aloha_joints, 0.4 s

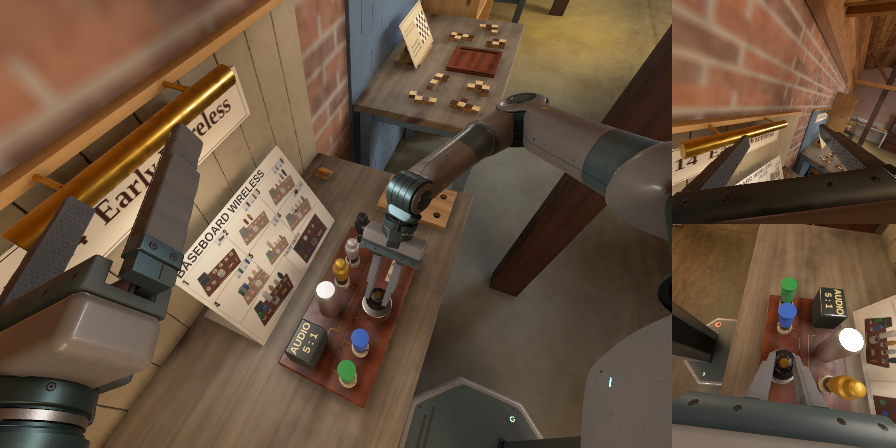R joints 53 58 -70 128 -101 64 -22, 456 -162 115, 3 49 -87, 100 -7 0, 31. L joints 82 45 -52 120 71 -39 -130, 632 34 617, 54 -84 -7, -76 -52 40, 128. Torso joints 830. Base. Camera 377 123 800, 30 -51 -81, -90 -42 -7
[1.425, 0.779, -0.901, 2.096, 1.237, -0.689, -2.267, 1.00, 0.933, 1.009, -1.227, 2.230, -1.770, 1.120, -0.385, 0.24, 0.830, 0.000, 0.000, 0.000]

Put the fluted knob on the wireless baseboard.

[1.425, 0.779, -0.901, 2.096, 1.236, -0.689, -2.267, 1.00, 0.912, 1.005, -1.236, 2.216, -1.791, 1.104, -0.397, 0.17, 0.831, 0.000, 0.000, 0.000]
